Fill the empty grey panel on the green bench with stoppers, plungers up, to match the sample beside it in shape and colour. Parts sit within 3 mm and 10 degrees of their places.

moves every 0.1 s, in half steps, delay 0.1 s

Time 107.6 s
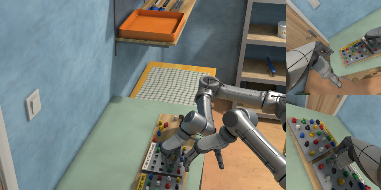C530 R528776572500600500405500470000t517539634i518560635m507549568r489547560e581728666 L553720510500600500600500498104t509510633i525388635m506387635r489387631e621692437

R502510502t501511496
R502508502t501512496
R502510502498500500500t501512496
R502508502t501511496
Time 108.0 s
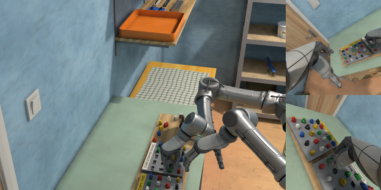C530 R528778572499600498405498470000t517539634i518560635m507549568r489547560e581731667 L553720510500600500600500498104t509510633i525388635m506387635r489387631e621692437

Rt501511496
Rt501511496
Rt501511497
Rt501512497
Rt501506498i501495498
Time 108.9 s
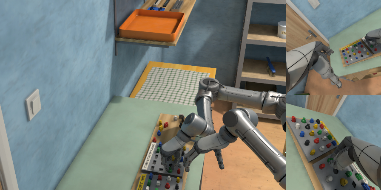C530 R528778572499600497405498470002t516537634i518561635m507549568r489547560e581731667 L553720510500600500600500498104t509510633i525388635m506387635r489387631e621692437

Ri500502500
R502500502t499495500i499506500m500500501
R502498502t498490500i498513500m500500502r500498505
R502484500t498487500i498515500m500499508
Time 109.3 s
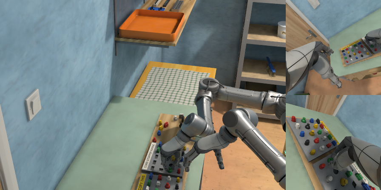C530 R528779572499600497405498470010t515532634i517567635m507548569r489546561e581731667 L553720510500600500600500498104t509510633i525388635m506387635r489387631e621692437

R502460500t499494500i499508500m500499505r500499506
R506450513500504500500t500500501i500501500m500499507r500499506
R509460534500510500500t500503500m499500506r500499505
R511478567500520500500r500499504
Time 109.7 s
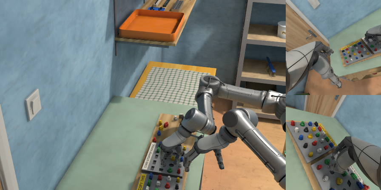C530 R528771575499600497404498473018t515527634i516575635m507547577r489544569e583727669 L553720510500600500600500498104t509510633i525388635m506387635r489387631e621692437

R515492604502532500500r500499502e534488562
R519498629502538498500e548486579
R522498635500540498500m500500501
R522498635500540498500
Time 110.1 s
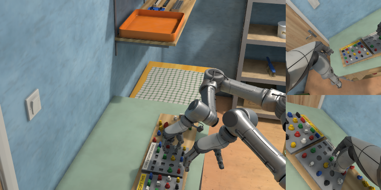C530 R532770599498600498400498498017t515528634i516575635m506547580r489543571e592724685 L553720510500600500600500498104t509510633i525388635m506387635r489387631e621692437

R520498635502540498500
R520500635503542496500e562484565
R522500635503542496500
R522498635502542498500
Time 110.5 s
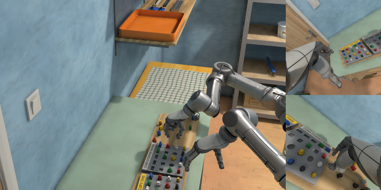C530 R535770624499600498403499524017t515528634i516575635m506547580r489543571e602723696 L553720510500600500600500498104t509510633i525388635m506387635r489387631e621692437

R520500635502540498500
R520502635502540498500
R520506635502542498500e565488539
R521510633502542498500e563486535
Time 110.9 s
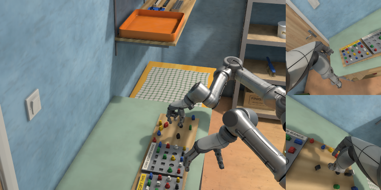C530 R540771656499600499416500554017t515528634i516575635m506547580r489543571e621720710 L553720510500600500600500498104t509510633i525388635m506387635r489387631e621692437

R521516633502540498500e560492530
R518520612502534498500e545498522
R514518577502524500500e528500513
R508512540502514500500
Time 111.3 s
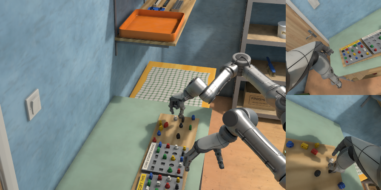C530 R543774679500600500431500573017t515528634i516575635m506547580r489543571e632718715 L553720511500600500600500498104t509510633i525388635m506387635r489387631e621692437

hold
hold
hold
hold
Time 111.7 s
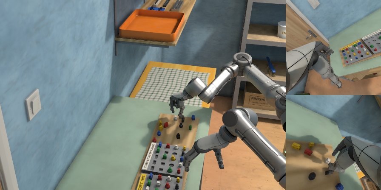C530 R543775680500600500433500575017t515528634i516575635m506547580r489543571e633718716 L553720510500600500600500498104t509510633i525388635m506387635r489387631e621692437

hold
hold
R503498496
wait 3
R498520498500498500500t501502500i500497500
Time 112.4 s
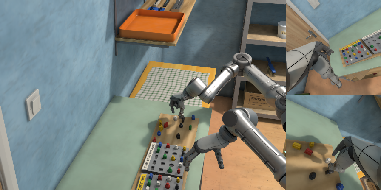C530 R543775680500600500433500574017t515528634i516575635m506547580r489543571e632718716 L553720510500600500600500498104t509510633i525388635m506387635r489387631e621692437

R494538497t501504500i500496500
R496532499500498500500i500496500
Rt501503500i500496500
Rt501503500i500496500
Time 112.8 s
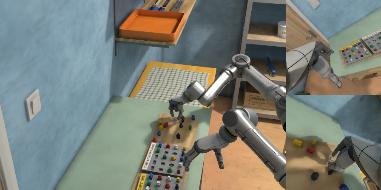C530 R542781680500600500432500574011t515531634i517571635m506547580r489543571e631721715 L552720510500600500600500498104t509510633i525388635m506387635r489387631e621692437

Ri500496500
Rt500503500i500495500
Rt500503500i500495500
R500490498i500495500
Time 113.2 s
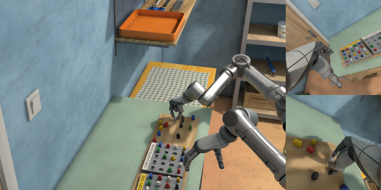C530 R542781680500600500432500574006t516534634i517566636m506547580r489543571e631721716 L553720510500600500600500498104t509510633i525388635m506387635r489387631e621692437

R502480498t500499500i500499500
R502458498t500503499i501496498m500500499r500500499
R501442496t500508498i501492497m500500497r500500497
R497446481500496500500t501512497i502490497
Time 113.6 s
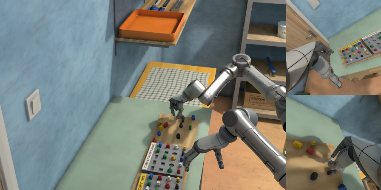C530 R542777680500600500432500574005t516534634i517564635m506547580r489543571e632719715 L553720510500600500600500498104t509510633i525388635m506387635r489387631e621692437

R494464463500490500500t501511497m500500497r500500497
R484482424500482500500t501511497m500500497r500500497
R477492393500476500500t501511497i501491497m500500497r500500497e433506467
R474498374500474500500t501511497i501490497m500500497r500500497
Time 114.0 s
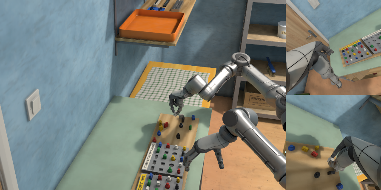C530 R540769669500600500426500567002t516536634i518562635m507547576r489543567e624718711 L553720510500600500600500498104t509510633i525388635m506387635r489387631e621692437

R474498372500472500500t501511497m500500497r500501497
R474500374500472500500
R474500374500472500500t501511497m500500497r500501497
R474502374500472500500e424510435
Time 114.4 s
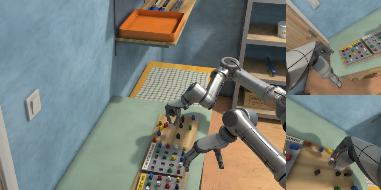C530 R534769642500600501414500551002t516536634i518562635m507548573r489544563e607722700 L553720510500600500600500498104t509510633i525388635m506387635r489387631e621692437

R474502374498472500500t501511497m500500497r500501498
R476504376498472502500
R477508381498472502500t501511497m500501497r500501499
R482506410500478502500
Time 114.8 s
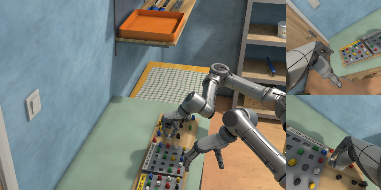C530 R528770616500600501405500532002t516536634i518562635m507548570r489545561e593724685 L553720510500600500600500498104t509510633i525388635m506387635r489387631e621692437

R489506445500486502500e474506463
R498520477e488510484
R501534494
R502528502498500500500
